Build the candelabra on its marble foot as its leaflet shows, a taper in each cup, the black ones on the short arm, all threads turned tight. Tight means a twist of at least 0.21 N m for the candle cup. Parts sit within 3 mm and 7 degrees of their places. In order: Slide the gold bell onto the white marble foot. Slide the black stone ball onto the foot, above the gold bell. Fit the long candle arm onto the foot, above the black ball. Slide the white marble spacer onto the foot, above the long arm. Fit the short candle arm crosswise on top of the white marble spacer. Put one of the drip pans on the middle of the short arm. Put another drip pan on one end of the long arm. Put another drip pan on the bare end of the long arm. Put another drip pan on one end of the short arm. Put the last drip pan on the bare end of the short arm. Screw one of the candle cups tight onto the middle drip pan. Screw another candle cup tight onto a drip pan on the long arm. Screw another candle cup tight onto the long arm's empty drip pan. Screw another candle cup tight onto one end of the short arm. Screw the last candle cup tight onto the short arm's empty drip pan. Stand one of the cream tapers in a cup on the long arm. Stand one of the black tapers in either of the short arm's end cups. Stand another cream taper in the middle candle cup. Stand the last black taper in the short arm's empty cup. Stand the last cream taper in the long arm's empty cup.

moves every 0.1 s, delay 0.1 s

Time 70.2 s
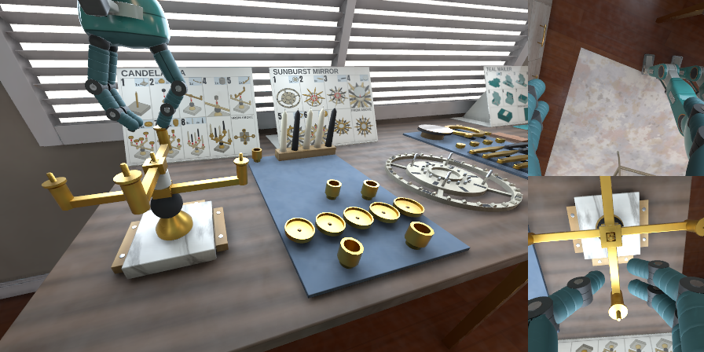C530 R456514323496600494403495478021t500481645i512518646m488519647e532464327 L383466187499600501583500555126t500575645i512426647m488426647e416429122 E466530

B498532474
B498534472
B498536471
B499536471
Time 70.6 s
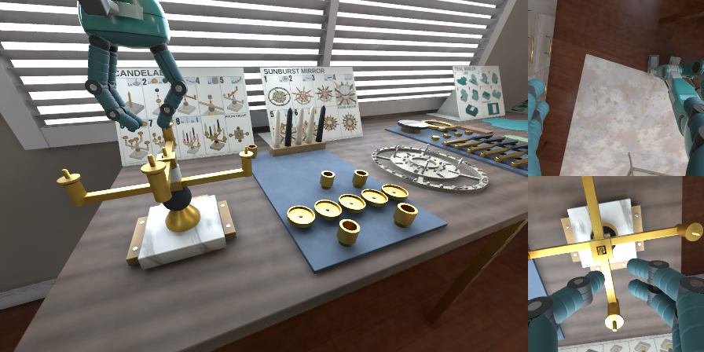C529 R461518321496600494402495478021t500481645i512518646m488519647e537468325 L387470186499600501583500555126t500575645i512426647m488426647e420432121 E466530

B499535472
B498533473
B498529475
B499525478
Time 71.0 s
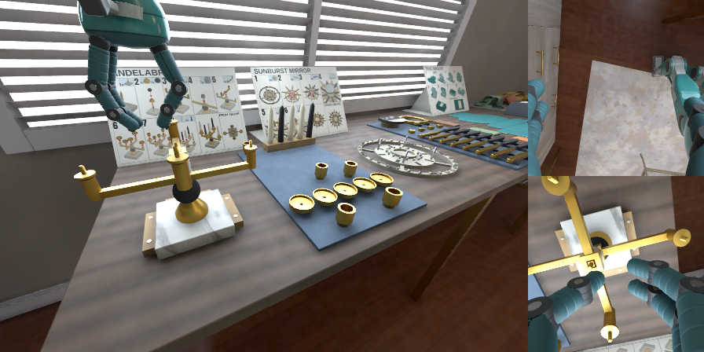C530 R458516321496600494403495478021t500481645i512518646m488519647e534466325 L385469186499600501583500555126t500575645i512426647m488426647e419431120 E466530

B499521482
B499516487
B499510492
B499505497
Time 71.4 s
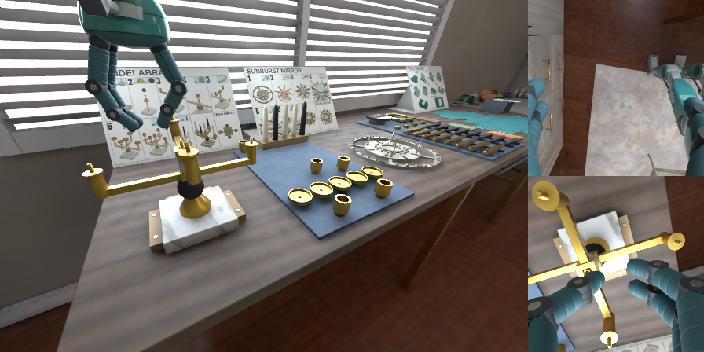C530 R460518321496600494403495477021t500481645i512518646m488519647e537468325 L388471185500600501583500556126t500575645i512426647m488426647e421433120 E466530

hold
hold
hold
hold
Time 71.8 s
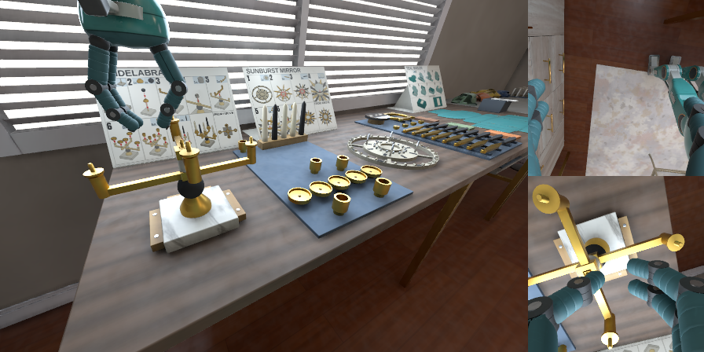C530 R460518322496600494403495477021t500481645i512518646m488519647e536468325 L389470185499600501583500556126t500575645i512426647m488426647e420433120 E466530

hold
hold
hold
R503495501500503500500t500492500i500508500m500508500
R509491504500506500500t500483500i500517500m500516500
